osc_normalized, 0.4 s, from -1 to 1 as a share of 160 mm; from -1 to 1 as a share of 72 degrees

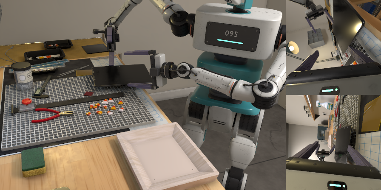R 135 -561 118, 85 47 -22, -21 -7 -98, 128. L 272 -386 118, -5 -98 -19, 12 18 -98, 128. Camera 1339 159 638, -80 -36 -47, -42 91 2

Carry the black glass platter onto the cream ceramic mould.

[0.224, 0.121, 0.066, 0.001, -0.001, 0.082, -1.00, 0.133, 0.187, 0.065, 0.001, 0.005, 0.042, -1.00]
